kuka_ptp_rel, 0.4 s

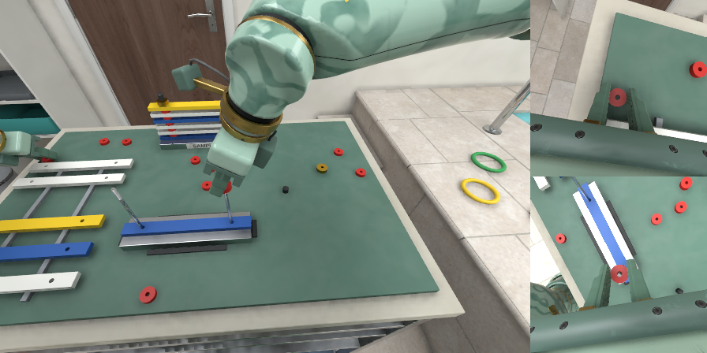R joints 130 18 -105 112 -88 62 -3, 419 48 161, 11 38 -92, 97 -26 1, 24. L joints 91 61 -89 57 -101 54 -19, 665 544 29, 58 -1 -81, 0 -100 1, 24. Torso joints 270. Base. Head -4 46. Camera 174 -5 425, 69 -5 -73, -7 -100 0

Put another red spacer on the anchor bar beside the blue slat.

R: PTP_REL {A1 -1.58, A2 -0.41, A3 -1.39, A4 0.81, A5 -2.25, A6 -1.99, A7 2.12}
R: GRIP(18.4)
L: GRIP(18.2)
